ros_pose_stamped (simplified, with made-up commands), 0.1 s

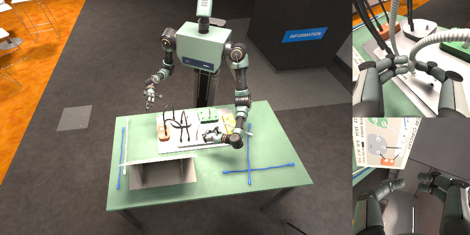R 533 -161 284, 90 44 -1, -17 36 92, 23, tips 0 -20 129, 12 19 131, -12 20 131. L 456 201 103, -19 -85 -48, -94 30 -16, 11, tips 0 15 130, 12 -13 130, -12 -12 131. Base. Camera 1161 375 1188, -54 -30 -78, -44 90 -4
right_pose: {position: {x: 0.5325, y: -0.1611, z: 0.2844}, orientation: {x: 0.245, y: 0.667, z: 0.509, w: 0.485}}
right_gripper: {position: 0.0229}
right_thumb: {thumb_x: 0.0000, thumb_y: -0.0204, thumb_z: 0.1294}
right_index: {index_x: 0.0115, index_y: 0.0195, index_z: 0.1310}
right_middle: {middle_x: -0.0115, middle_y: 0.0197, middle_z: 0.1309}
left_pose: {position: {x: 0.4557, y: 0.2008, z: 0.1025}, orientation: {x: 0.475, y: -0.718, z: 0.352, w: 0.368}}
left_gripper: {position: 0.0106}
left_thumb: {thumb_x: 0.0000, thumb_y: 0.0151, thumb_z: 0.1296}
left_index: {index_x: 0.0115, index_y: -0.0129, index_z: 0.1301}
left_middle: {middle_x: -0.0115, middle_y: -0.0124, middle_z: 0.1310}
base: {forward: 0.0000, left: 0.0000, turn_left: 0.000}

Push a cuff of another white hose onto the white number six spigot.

right_pose: {position: {x: 0.5327, y: -0.1610, z: 0.2844}, orientation: {x: 0.245, y: 0.667, z: 0.509, w: 0.485}}
right_thumb: {thumb_x: 0.0000, thumb_y: -0.0203, thumb_z: 0.1294}
right_index: {index_x: 0.0115, index_y: 0.0194, index_z: 0.1310}
right_middle: {middle_x: -0.0115, middle_y: 0.0198, middle_z: 0.1308}
left_pose: {position: {x: 0.4541, y: 0.1964, z: 0.1042}, orientation: {x: 0.508, y: -0.671, z: 0.358, w: 0.405}}
left_gripper: {position: 0.0000}
left_thumb: {thumb_x: 0.0000, thumb_y: 0.0043, thumb_z: 0.1238}
left_index: {index_x: 0.0115, index_y: -0.0049, index_z: 0.1265}
left_middle: {middle_x: -0.0115, middle_y: -0.0015, middle_z: 0.1241}
base: {forward: 0.0001, left: 0.0000, turn_left: 0.000}
